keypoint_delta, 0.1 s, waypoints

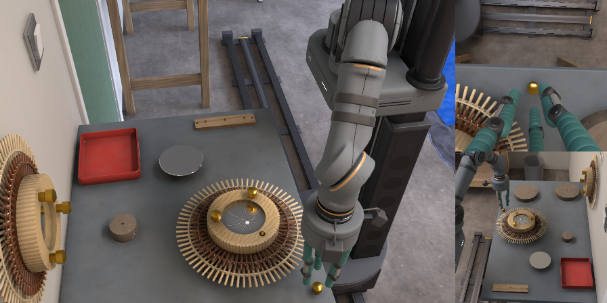R 181 826 513, 0 100 -1, 80 -1 -60, 34. Camera 886, 0 69 72, 100 0 0

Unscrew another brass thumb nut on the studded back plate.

R480448530532500522468501481
